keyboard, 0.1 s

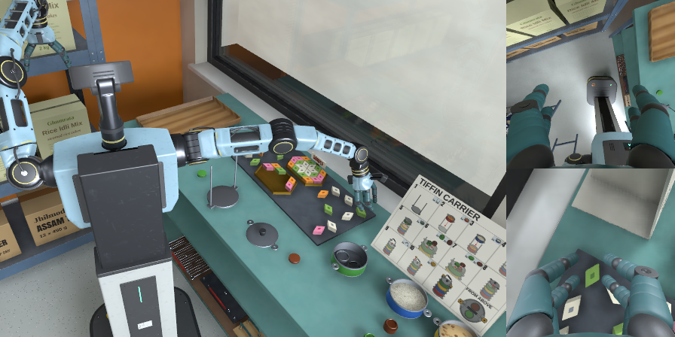R 509 1012 1097, 39 90 -20, -46 0 -89, 32, tips 19 -24 131, 19 24 131, -19 25 131, -19 -24 131. L -658 645 1309, 0 100 0, 94 0 35, 112, tips 19 66 131, 19 -66 131, -19 -66 131, -19 66 131. Base. Camera 1083, 5 62 78, 100 -8 0

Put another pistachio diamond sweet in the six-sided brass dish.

R> f8 s1
